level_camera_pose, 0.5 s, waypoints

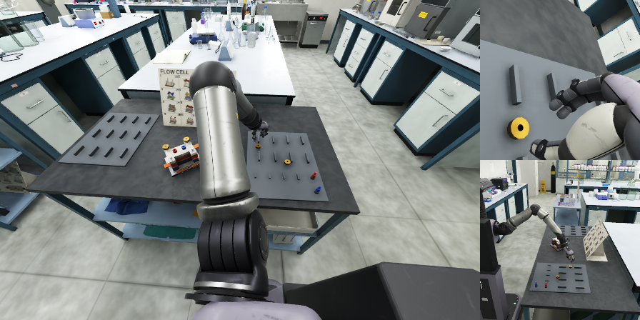R 90 517 600, 0 100 1, 75 -1 66, 35, tips 12 16 105, 19 63 105, 5 63 105, -9 34 55. Base. Head -86 49. Camera 605, 0 75 66, 100 0 0
R523629400500600501575499566035t500500500i500500500m500500500r500500500 B500500500 E500500

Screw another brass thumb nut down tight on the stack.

R523630401500600500575500566034m500501500 B499500500
